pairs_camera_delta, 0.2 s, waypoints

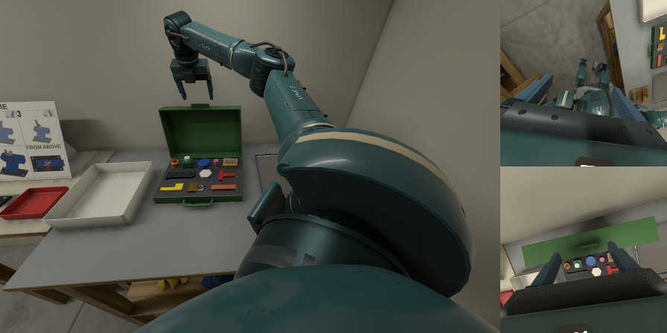R -191 -259 654, -2 53 85, 100 -2 3, 87. L -327 26 -99, 0 76 65, 50 -57 66, 110. Base. Head -60 41. Camera 518, 0 -76 -65

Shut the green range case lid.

R: position x=+0 y=+0 z=+0 rotation rx=+0.1 ry=+0.1 rz=+0.0 | L: position x=+0 y=+0 z=+0 | base forward=+0 left=+0 turn_left=+0.0
